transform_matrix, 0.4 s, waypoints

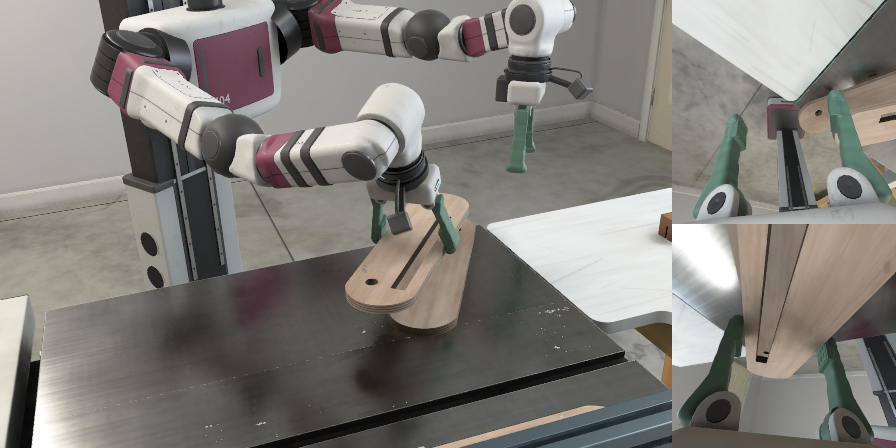R 573 -131 81, -9 36 -93, -96 -27 -1, 90. L 603 131 121, 0 -8 -100, 32 -95 8, 100. Camera 1073 -881 542, -58 68 -44, 78 63 -6
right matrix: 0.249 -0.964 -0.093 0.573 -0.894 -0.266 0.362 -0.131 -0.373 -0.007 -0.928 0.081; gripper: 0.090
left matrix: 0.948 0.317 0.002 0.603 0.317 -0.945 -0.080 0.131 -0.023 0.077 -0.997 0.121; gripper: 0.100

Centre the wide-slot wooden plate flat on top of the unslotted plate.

right matrix: 0.366 -0.920 -0.142 0.570 -0.854 -0.392 0.343 -0.074 -0.371 -0.005 -0.929 0.054; gripper: 0.078
left matrix: 0.948 0.317 0.003 0.602 0.317 -0.945 -0.081 0.131 -0.023 0.078 -0.997 0.121
